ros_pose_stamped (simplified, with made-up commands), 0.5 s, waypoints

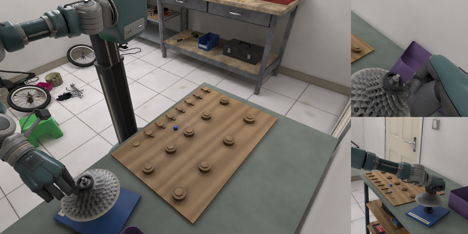R 425 -618 146, 35 8 -93, 94 -1 35, 0, tips 21 44 81, 17 48 125, 6 44 74, -10 40 66, -23 39 60. Base. Camera 815 -719 653, -42 61 -67, 84 55 -4
pose: {position: {x: 0.4251, y: -0.6185, z: 0.1462}, orientation: {x: 0.694, y: 0.696, z: 0.155, w: 0.097}}
gripper: {position: 0.0000}
thumb: {thumb_x: 0.0215, thumb_y: 0.0443, thumb_z: 0.0805}
index: {index_x: 0.0171, index_y: 0.0482, index_z: 0.1246}
middle: {middle_x: 0.0061, middle_y: 0.0436, middle_z: 0.0743}
ring: {ring_x: -0.0103, ring_y: 0.0400, ring_z: 0.0664}
little: {little_x: -0.0225, little_y: 0.0390, little_z: 0.0597}
base: {forward: 0.0000, left: 0.0000, turn_left: 0.000}

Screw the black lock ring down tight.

pose: {position: {x: 0.4054, y: -0.5928, z: 0.1459}, orientation: {x: 0.694, y: 0.696, z: 0.155, w: 0.097}}
thumb: {thumb_x: 0.0215, thumb_y: 0.0439, thumb_z: 0.0811}
index: {index_x: 0.0168, index_y: 0.0480, index_z: 0.1243}
middle: {middle_x: 0.0061, middle_y: 0.0438, middle_z: 0.0742}
ring: {ring_x: -0.0103, ring_y: 0.0397, ring_z: 0.0663}
little: {little_x: -0.0223, little_y: 0.0388, little_z: 0.0604}
base: {forward: 0.0000, left: -0.0002, turn_left: -0.002}
